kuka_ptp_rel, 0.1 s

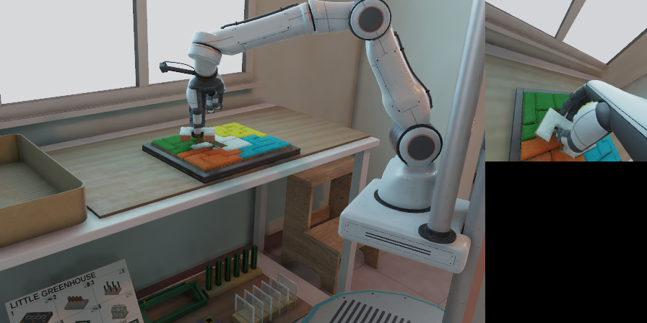R joints -28 22 87 -63 83 72, 661 173 106, 0 0 -100, 59 -81 0, 28, tips 21 41 176, 34 90 178, 8 90 178, -15 61 79, -31 60 73. Torso joints 360. Base. Camera -190 1336 570, 47 -80 -37, -85 -52 4

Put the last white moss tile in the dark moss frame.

PTP_REL {A1 0.29, A2 0.89, A3 -1.28, A4 -0.61, A5 3.06, A6 1.34}
GRIP(13.6)
